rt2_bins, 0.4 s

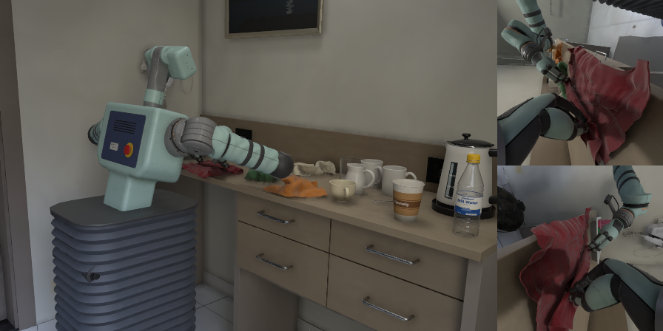R 463 45 874, 64 2 -77, 6 99 8, 0, tips 14 36 103, 18 42 106, 4 36 104. L 465 228 869, 64 0 -77, -6 100 -5, 0, tips 14 -42 103, 18 -54 104, 3 -48 105. Base. Camera -797 -1386 1259, 68 70 -20, 72 -70 2

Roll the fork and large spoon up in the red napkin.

0 127 128 125 128 127 128 255 128 127 129 128 129 129 128 129 129 127 128 125 128 127 128 254 128 129 128 128 128 128 128 127 128 128 128 128
